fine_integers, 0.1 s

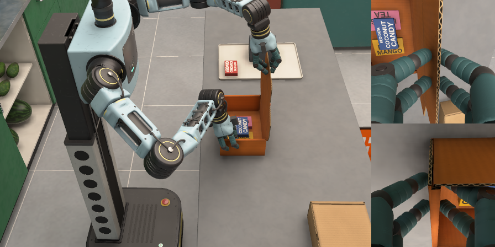R 454 -121 918, 31 0 -95, -1 100 0, 9, tips 19 -11 131, 19 15 131, -19 14 131, -19 -10 131. L 575 20 1151, 23 0 -97, 97 1 23, 1, tips 19 8 132, 19 -9 131, -19 -9 131, -19 11 131. Base. Camera 419 -1233 2070, -8 72 -68, 100 6 -5
45363,-12065,91781,-79,28312,20,943,1853,-1088,13082,1857,1475,13138,-1857,1361,13109,-1857,-1016,13140,57515,1962,115073,20927,21056,2497,99,1852,826,13155,1857,-893,13150,-1857,-895,13132,-1857,1136,13067,0,0,0

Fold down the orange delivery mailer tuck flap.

45347,-12079,91779,-86,28314,23,641,1903,-893,13083,1857,1387,13088,-1857,1362,13059,-1857,-882,13115,57520,1951,115078,20929,21060,2495,0,1852,646,13074,1857,-714,13075,-1857,-748,13083,-1857,846,13117,3,4,-2
